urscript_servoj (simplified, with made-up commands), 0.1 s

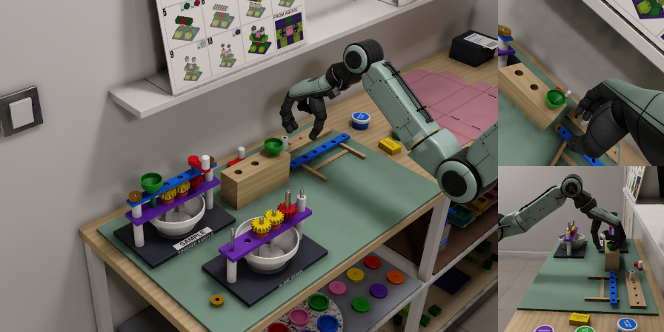R joints 19 20 103 8 -86 -10, 665 -151 146, 1 1 -100, 99 -12 1, 42, tips 20 26 148, 31 87 150, 8 87 150, -13 48 80. Torso joints 724. Base. Camera 115 1134 1000, 39 -72 -57, -87 -49 3
servoj([0.3312, 0.3538, 1.7919, 0.1372, -1.5004, -0.1668])
rq_move(162)
set_thumb([0.020, 0.026, 0.148])
set_index([0.031, 0.087, 0.150])
set_middle([0.008, 0.087, 0.150])
set_ring([-0.013, 0.048, 0.080])
set_torso([0.724])
set_base([0.000, 0.000, 0.0000])

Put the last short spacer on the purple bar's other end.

servoj([0.3741, 0.4309, 1.6182, 0.1613, -1.4009, -0.2188])
set_index([0.030, 0.086, 0.150])
set_middle([0.008, 0.086, 0.150])
set_ring([-0.013, 0.048, 0.079])
